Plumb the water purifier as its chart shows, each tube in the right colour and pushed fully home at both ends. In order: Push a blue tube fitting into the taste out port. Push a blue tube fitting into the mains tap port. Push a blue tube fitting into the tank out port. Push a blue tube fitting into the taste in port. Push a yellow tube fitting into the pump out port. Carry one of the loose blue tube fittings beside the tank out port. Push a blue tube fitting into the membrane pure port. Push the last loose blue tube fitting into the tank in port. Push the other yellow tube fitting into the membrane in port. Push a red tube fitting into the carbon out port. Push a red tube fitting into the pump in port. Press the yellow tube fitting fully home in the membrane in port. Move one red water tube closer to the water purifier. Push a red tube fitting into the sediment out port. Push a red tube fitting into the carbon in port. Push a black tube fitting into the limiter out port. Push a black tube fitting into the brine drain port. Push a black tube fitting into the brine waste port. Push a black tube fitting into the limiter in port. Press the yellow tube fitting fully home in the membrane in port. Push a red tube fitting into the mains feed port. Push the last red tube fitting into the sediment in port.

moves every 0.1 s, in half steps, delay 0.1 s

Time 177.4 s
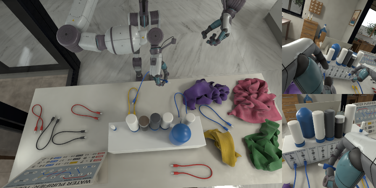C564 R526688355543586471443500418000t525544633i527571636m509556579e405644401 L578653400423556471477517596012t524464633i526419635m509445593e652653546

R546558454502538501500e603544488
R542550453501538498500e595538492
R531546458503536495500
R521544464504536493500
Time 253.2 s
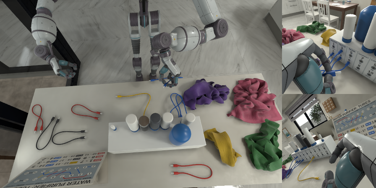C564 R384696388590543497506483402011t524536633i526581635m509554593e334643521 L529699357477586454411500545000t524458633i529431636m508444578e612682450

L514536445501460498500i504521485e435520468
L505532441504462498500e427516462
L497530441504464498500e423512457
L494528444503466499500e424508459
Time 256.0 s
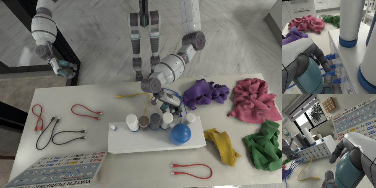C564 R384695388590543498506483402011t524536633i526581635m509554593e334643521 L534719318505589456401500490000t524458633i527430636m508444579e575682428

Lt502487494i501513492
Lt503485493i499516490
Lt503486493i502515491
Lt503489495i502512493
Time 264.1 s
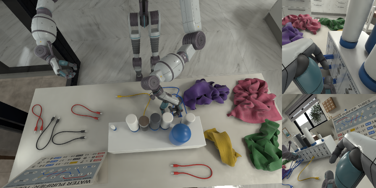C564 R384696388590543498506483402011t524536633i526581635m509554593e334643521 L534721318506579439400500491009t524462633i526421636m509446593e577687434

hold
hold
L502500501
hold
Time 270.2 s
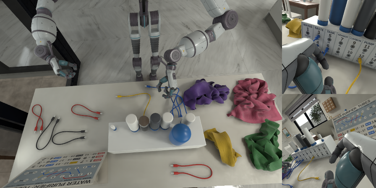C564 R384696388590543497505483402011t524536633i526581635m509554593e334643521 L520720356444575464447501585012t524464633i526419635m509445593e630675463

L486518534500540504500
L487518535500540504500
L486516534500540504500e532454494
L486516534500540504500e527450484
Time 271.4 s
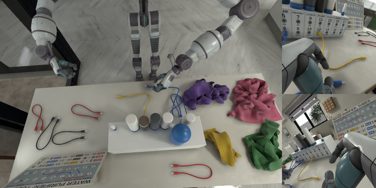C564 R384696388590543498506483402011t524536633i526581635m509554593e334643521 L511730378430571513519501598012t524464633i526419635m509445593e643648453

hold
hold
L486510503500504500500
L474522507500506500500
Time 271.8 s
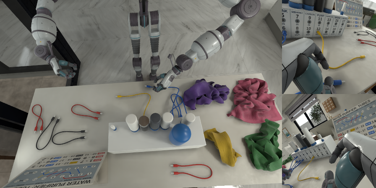C564 R384696388590543498506483402011t524536633i526581635m509554593e334643521 L511730378431571514520500598012t524464633i526419635m509445593e643647452

L467532510500506500500
L467536510500504500500
L473534509
L484530506500502500500
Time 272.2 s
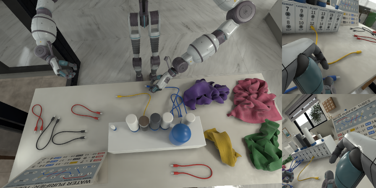C564 R384696388590543498506483402011t524536633i526581635m509554593e334643521 L504737380431570517524500597012t524464633i526419635m509445593e638652450

L494522501
L500518500
L500516500
L500514500
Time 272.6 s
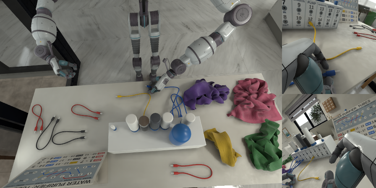C564 R384696388590543498506483402011t524536633i526581635m509554593e334643521 L502742381431570518525500597012t524464633i526419635m509446593e636656449

hold
hold
hold
hold
Lt499496500i500503500
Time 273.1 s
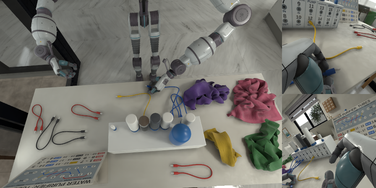C564 R384696388590543498506483402011t524536633i526581635m509554593e334643521 L502742381431571518525500597011t525464633i526419635m509446592e636656449

L498504499t500495500i501505500
Li501505500
Lt499497500i500505500
Li500505500
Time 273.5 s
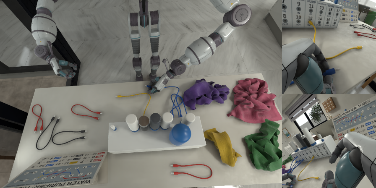C564 R384696388590543498506483402011t524536633i526581635m509554593e334643521 L502743381432571517525500597005t525460633i527424635m509446592e635656449

Lt499498500i500505500
L500502500t499502500i500501500
Lt500493497i501508496m500500499
Lt501484492i503516491m500500496
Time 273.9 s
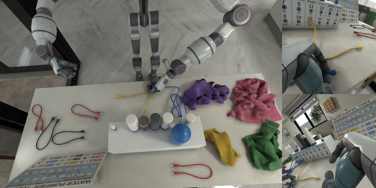C564 R384696388590543498506483402011t524536633i526581635m509554593e334643521 L502742381431571517525500597002t525459633i527427636m509446592e635656449

Lt503478488i505521487
Lt503478489m500500496
Lm500500496
L500500500i504520488m500500496
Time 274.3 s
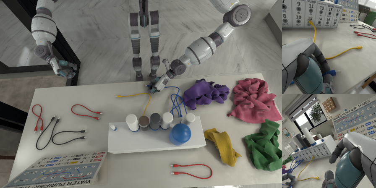C564 R384696388590543498506483402011t524536633i526581635m509554593e334643521 L502743381431571517525500597000t525458633i527430635m509445588e635657449

L500492500m500500496
L500480500t503478488m500500496
L500466500t502482490i503517489m500500496
L500456500t501486493i502514492m500500496e514468490
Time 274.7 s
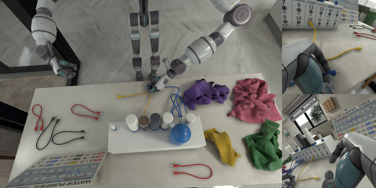C564 R384696388590543498506483402011t524536633i526581635m509554593e334643521 L502740381431571517525500597000t525457633i528429635m509445582e637655449

L502446501501500498500t501490495i501510494m500500497
L500436500t502489495i502511494m500499497
L503426499501498498500t502487494i503513493
L506418499499496497500t502484492i503515491m500499500
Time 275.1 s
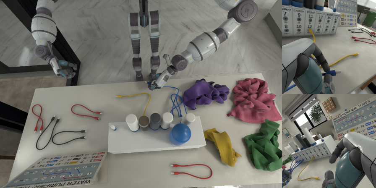C564 R384695388590543497506483402011t524536633i526581635m509554593e334643521 L502727380432571517524500597000t524457633i527430635m509445578e641646448

L507406497499496497500t502482491i502517490
L508398495500494496500t503480489i503519488e523444498
L509396494499492494500t503478488i502521487e521442497
L510396495500490493500
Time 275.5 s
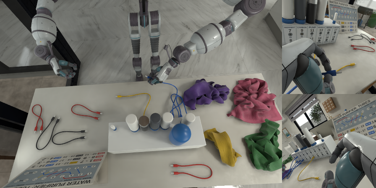C564 R384695388590543497505483402011t524536633i526581635m509554593e334643521 L504707379433573513519500598000t524457633i528430635m509444578e645636449

L512398500500488493500
L513396501498484492500
L515398507499480490500e512462503
L514398511501476491500e509458497
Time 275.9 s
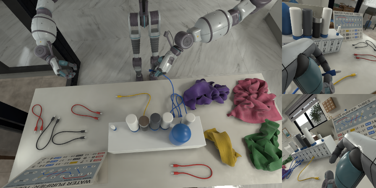C564 R384696388590543498506483402011t524536633i526581635m509554593e334643521 L507688378436576506510500600000t524457633i527430636m509444578e648630450

L516398512501474491500e505460492
L514404516502472489500e499464483
L513408518502470489500e492462476
L513414518502470489500e486460467
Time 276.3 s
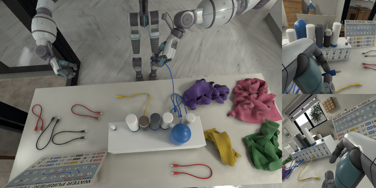C564 R384696388590543497505483402011t524536633i526581635m509554593e334643521 L511663381441581493488499599000t524457633i527430636m509444578e649619447

L511426516502474489500e482462465
L510434514503476492500e479464463
L507440512503480492500
L508454510503482492500
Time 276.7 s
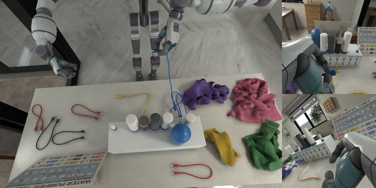C564 R384695388590543497506483402011t524536633i526581635m509554593e334643521 L514649383447583484470500595000t524457633i527430636m509444578e647614443

L504462505502486494500
L501474503503490495500
L496494500502492497500
L489512498501490498500t503482490i504517489
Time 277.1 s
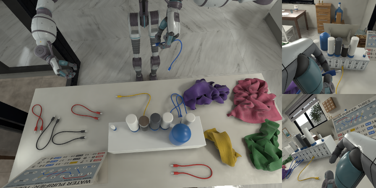C564 R384696388590543498506483402011t524536633i526581635m509554593e334643521 L515641385452585480460500592000t524457633i527430636m509444578e644609437

L483526496500488500500t503486493i503514492m500500498
L477532495500486500500t502490495i502510494
L471542493500482500500m500500499e450524451
L467548493500478500500i501511494m500500501e439528444
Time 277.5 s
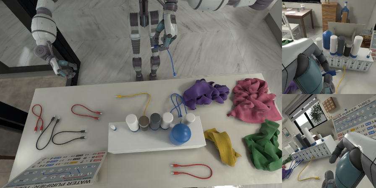C564 R384696388590543498506483402011t524536633i526581635m509554593e334643521 L512645384454586476452499588000t524457633i528430636m509444577e638612431

L460558491501474498500t502489495e425540440
L455566488501472498500t502486493i503513492e412552437
L451572483499470497500t502484492i503515491m500500501e403558440
L449580479499468497500t503482491i504517490e399566447
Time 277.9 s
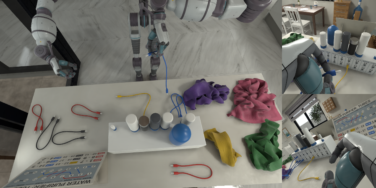C564 R384695388590543498506483402011t524536633i526581635m509554593e334643521 L504657382459585468437499578000t524457633i527430636m509444578e623620419

L446578473498470499500t503480489i502519488e399562457
L447582468500472500500t504478488i504520487e406562466
L449582460500474500500t503478488e414558475
L453578455500476500500e421550482
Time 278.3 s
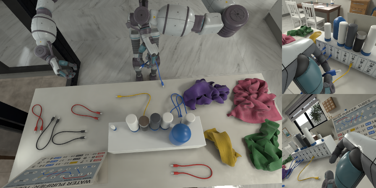C564 R384696388590543498506483402011t524536633i526581635m509554593e334643521 L492676375468586460421499561000t524457633i527430636m509444578e598637408

L455574447500482500500e431542489
L460574441500486500500e439538492
L464572434500488500500e445532493
L466568431500488500500e445528493
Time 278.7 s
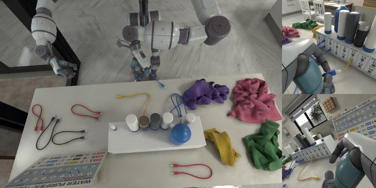C564 R384696388590543498506483402011t524536633i526581635m509554593e334643521 L484691365474586456414499551000t524457633i527430636m509444578e587644406

L468566427499486502500e441528495
L473566428499480502500e437528498
L481560430498474499500e429528500
L486554434500468500500e425530502
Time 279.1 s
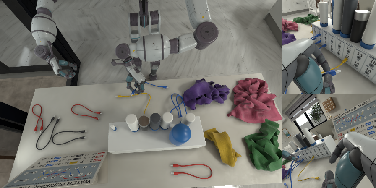C564 R384696388590543498506483402011t524536633i526581635m509554593e334643521 L477707348480586453407499538000t524457633i527430636m509444578e570651405

L495544442499464502500e430528502
L503538452499464502500e436522504
L505538458498466499500
L506542461498468499500
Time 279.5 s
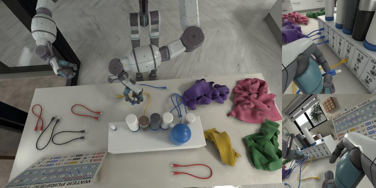C564 R384696388590543498506483402011t524536633i526581635m509554593e334643521 L477715337491586450401499516000t524457633i527430636m509444578e559655406

L504554467500474500500
L505556470500482500500
L504554479500490500500e467514507
L503548485e477510506
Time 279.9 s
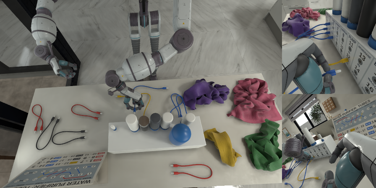C564 R384696388590543498506483402011t524536633i526581635m509554593e334643521 L478726329502586449400500497000t524457633i527430636m509444578e547660408

L503536488e486508507
L503528492499500502500e490508505
L499518497
Lt503482490i504518489m500500499
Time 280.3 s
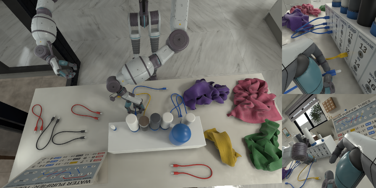C564 R384696388590543498506483402011t524536633i526581635m509554593e334643521 L479735327502586449400500495000t524457633i527430636m509444578e543662410

Lt502486493i503514492m500500498
Lt501490495i502510494
hold
Lm500500501
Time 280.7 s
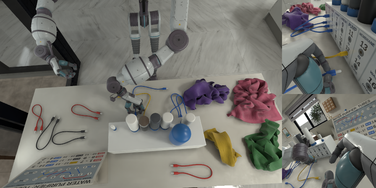C564 R384696388590543498506483402011t524536633i526581635m509554593e334643521 L479735327502586449400499495000t524457633i527430636m509444577e543662410

L499498497
L497496482503494499500
L497494467506488502500
L498494458506488502500t502489495i502511494m500500501
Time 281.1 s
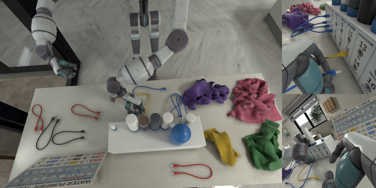C564 R384696388590543498506483402011t524536633i526581635m509554593e334643521 L479735325503586449400499493000t524457633i527430635m509444578e541662409

L498496458504490500500t502487494i503513493
L499496468t502485492i503515491
L500496481t502482491i503517490
L502496489503500499500t503480490i502519488
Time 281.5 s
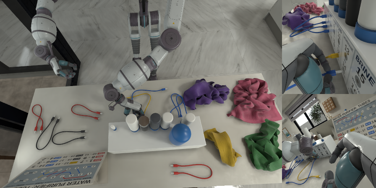C564 R383696388590543498506483402011t524536633i526581635m509554593e334643521 L478734317506588453401499486000t524457633i529430636m509444579e530658409

L503496492507500500500t502484492i501516491m500500499
L500496493509500501500t502488494i501512493m500500498
L497496493511502502500t502489494i499511493m500500499
Lt503487493i498513491
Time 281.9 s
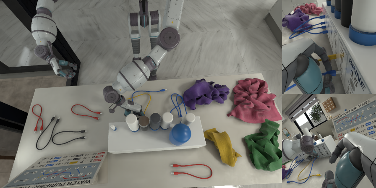C564 R384696388590543498506483402011t524536633i526581635m509554593e334643521 L479733315506590457401500486000t523457633i530429636m509444577e528656408

L498500499503500499500t503490495i501511493
Lt503487494i502514492m500500501
Lt503485493i502516491
Lt503486493i503514491
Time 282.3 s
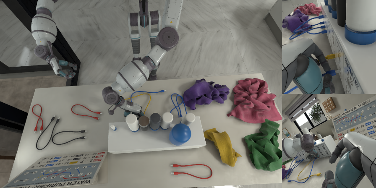C564 R384696388590543498506483402011t524536633i526581635m509554593e334643521 L478733315506591459401500486000t524457633i527429636m509444577e527656408

Lt502490495i502511494m500500499
hold
Lt502487494i501514492m500500501
Lt502490495i502511494m500500501
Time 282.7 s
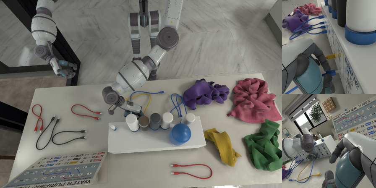C564 R384696388590543497506483402011t524536633i526581635m509554593e334643521 L478733315506591459401500486000t524457633i527429636m509444577e527656408

Li502510494
Lt502491496
hold
hold
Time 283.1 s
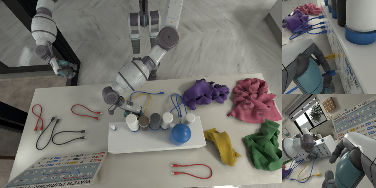C564 R384696388590543498506483402011t524536633i526581635m509554593e334643521 L478733315506591459401500486000t524457633i527429636m509444578e527656408

hold
hold
L503500492487498499500
L503500485474494495500
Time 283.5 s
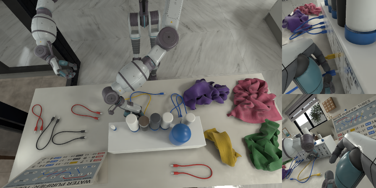C564 R384696388590543498506483402011t524536633i526581635m509554593e334643521 L478733315506591459401500486000t524457633i527429636m509444578e527656408

L504502483477488495500t502489495i502511493
L503500481488484497500t504487494i503513492
L503498481494480498500t504485493i503515491
L504498479498480499500t505483492i503518489
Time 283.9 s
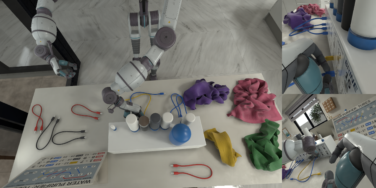C564 R384695388590543497506483402011t524536633i526581635m509554593e334643521 L479732312512584448403500477000t522457633i528429636m509444578e520656410

L506502480500486500500t506481490i503520487
L509504482500490500500t507479489i505522485
Lt506479489
L512504489
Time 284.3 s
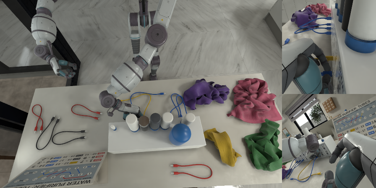C564 R383695389590543497505483402011t524536633i526581635m509554593e334643521 L479732310516584448405500469000t520456632i528429636m509444578e511653412

L511504490t507479489i505522486
L509502489
hold
hold
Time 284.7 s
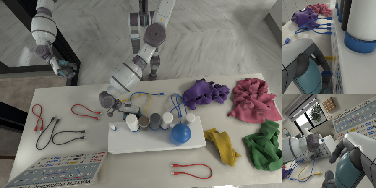C564 R383695388590543497506483402011t524536633i526581635m509554593e334643521 L479732310517584448405500468000t520456632i527429636m509444578e510653412

hold
L513500487500502500500
L514500485500508500500
L515498484500510500500
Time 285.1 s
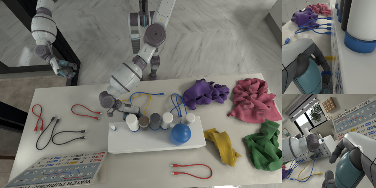C564 R383696388590543497505483402011t524536633i526581635m509554593e334643521 L479732310516584448405500470000t519456632i527429636m509444578e514654411

L515498484500508500500e524494489
Le510490492
hold
hold
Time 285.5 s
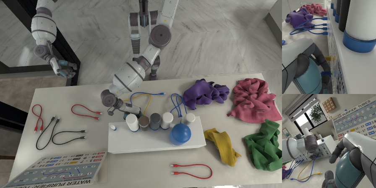C564 R383695388590543497505483402011t524536633i526581635m509554593e334643521 L479732310513584447403500476000t518456632i527429637m509444578e518654410

hold
hold
L511500483500494500500
L507500481501488498500
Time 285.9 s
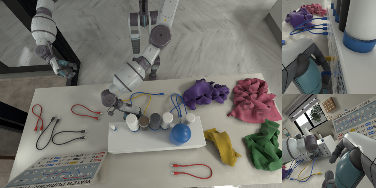C564 R383695388590543497505483402011t524536633i526581635m509554593e334643521 L479732310513584447403500475000t518456632i527429637m509444578e518654410

L508502484501482498500
L512502493502480501500
L515504495500486500500
L513504494500496500500
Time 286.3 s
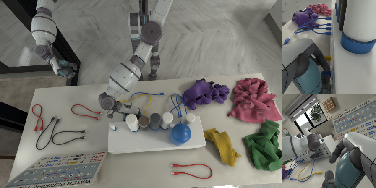C564 R383696388590543497506483402011t524536633i526581635m509554593e334643521 L479732308518584449406499466000t518456632i527429637m509444578e504650413

L511504490501510498500e543504480
L509504489501522498500e587512468
L511500490500518500500
L509496489
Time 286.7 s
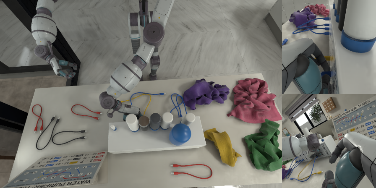C564 R384696389590543498506483402011t524536633i526581635m509554593e334643521 L479732308515583447404500473000t519456632i527429636m509444578e512651410

L509498489502496501500
L509500489503490499500
L509500489500490500500
L509500489500494500500
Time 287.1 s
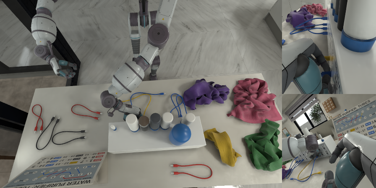C564 R383695388590543497505483402011t524536633i526581635m509554593e334643521 L479732309515584448404500472000t519456632i527429636m509444578e512651410

hold
hold
hold
L506500494t507482491i504518488
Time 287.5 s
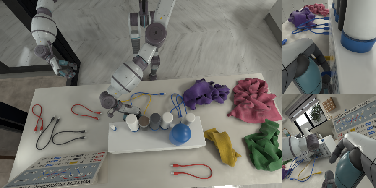C564 R384696388590543497506483402011t524536633i526581635m509554593e334643521 L479732308515584448404500471000t519456632i527429636m509444578e512651410

L501500498500500500500t503492497i502508496
Lt500501500i500500501
L501500498i500499500
L502500501498504499500t500501500
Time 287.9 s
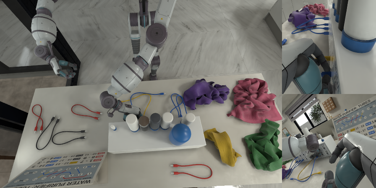C564 R384696388590543498506483402011t524536633i526581635m509554593e334643521 L479732309515584447404500472001t519457632i527429637m509444578e513651410

L500502507497510498500t500501500i499499500
L500504512496516500500t500503500i499498500
L501502513494518498500t501507500i499493499m500501503e570528495
L502502516493520500500t503505500i499492498m500502508e567530500
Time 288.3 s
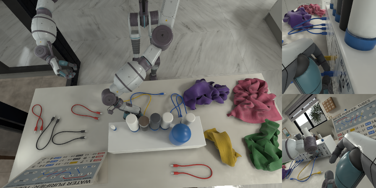C564 R384696388590543498506483402011t524536633i526581635m509554593e334643521 L479733310512582444402500480004t519460632i526426637m509444578e521653408

L501504517493520500500t504502501i500495499m500502509e562530504
L501498510493516500500t503499501i500499500m500501509e549524505
L500506512496512500500i500501500m500500506e534524506
Lt501499500m500499504e519514503
